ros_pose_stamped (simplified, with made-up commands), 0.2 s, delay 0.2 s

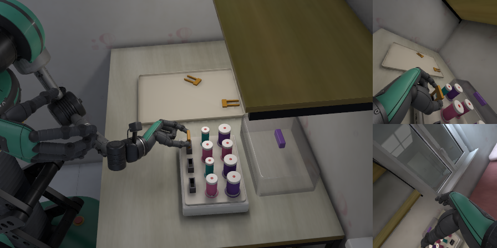R 466 -158 506, 51 84 -16, 84 -53 -10, 96, tips 15 -12 123, 21 106 124, 4 106 125, -13 107 122, -28 104 102. L 558 183 113, 88 31 -35, 34 -94 0, 22, tips 13 -19 125, 15 -68 125, 7 -44 68, -10 -41 60, -22 -40 54. Base. Camera 790 -550 946, -21 67 -71, 96 27 -3
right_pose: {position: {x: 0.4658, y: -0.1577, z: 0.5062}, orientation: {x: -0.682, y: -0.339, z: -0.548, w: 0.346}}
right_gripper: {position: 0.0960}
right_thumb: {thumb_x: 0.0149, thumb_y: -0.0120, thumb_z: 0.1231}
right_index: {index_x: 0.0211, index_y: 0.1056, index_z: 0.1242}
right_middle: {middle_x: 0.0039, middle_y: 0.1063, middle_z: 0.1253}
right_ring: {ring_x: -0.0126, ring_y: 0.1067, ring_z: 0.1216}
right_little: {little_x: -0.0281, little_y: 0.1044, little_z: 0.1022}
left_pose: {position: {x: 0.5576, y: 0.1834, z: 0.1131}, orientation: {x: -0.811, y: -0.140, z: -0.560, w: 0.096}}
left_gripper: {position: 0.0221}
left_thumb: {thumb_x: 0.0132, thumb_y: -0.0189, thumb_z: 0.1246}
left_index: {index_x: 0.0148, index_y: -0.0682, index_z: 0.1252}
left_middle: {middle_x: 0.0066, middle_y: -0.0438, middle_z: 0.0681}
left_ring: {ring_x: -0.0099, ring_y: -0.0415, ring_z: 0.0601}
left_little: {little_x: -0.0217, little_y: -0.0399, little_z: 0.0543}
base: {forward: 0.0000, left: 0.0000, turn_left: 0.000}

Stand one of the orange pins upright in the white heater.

right_pose: {position: {x: 0.4658, y: -0.1577, z: 0.5061}, orientation: {x: -0.682, y: -0.339, z: -0.548, w: 0.346}}
left_pose: {position: {x: 0.5569, y: 0.1835, z: 0.1029}, orientation: {x: -0.811, y: -0.140, z: -0.560, w: 0.096}}
left_gripper: {position: 0.0071}
left_thumb: {thumb_x: 0.0133, thumb_y: -0.0241, thumb_z: 0.1240}
left_index: {index_x: 0.0160, index_y: -0.0631, index_z: 0.1243}
left_middle: {middle_x: 0.0066, middle_y: -0.0439, middle_z: 0.0683}
left_ring: {ring_x: -0.0100, ring_y: -0.0410, ring_z: 0.0608}
left_little: {little_x: -0.0211, little_y: -0.0401, little_z: 0.0549}
